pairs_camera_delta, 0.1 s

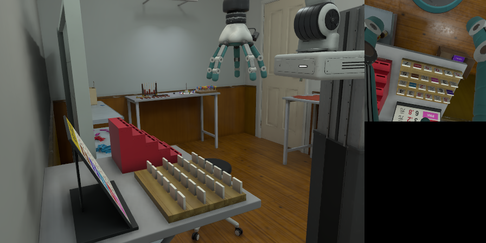R 165 -144 838, 3 98 22, -25 22 -94, 158, tips 0 -89 147, 85 -28 147, 52 72 147, -52 72 147, -85 -28 147. Camera 324, -3 -98 -22

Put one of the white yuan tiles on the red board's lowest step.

position x=-5 y=+5 z=+0 rotation rx=+0.1 ry=+1.5 rz=+0.3 grip=-10 thumb thumb_x=+0 thumb_y=+8 thumb_z=+0 index index_x=-8 index_y=+3 index_z=+0 middle middle_x=-5 middle_y=-7 middle_z=+0 ring ring_x=+5 ring_y=-7 ring_z=+0 little little_x=+8 little_y=+3 little_z=+0
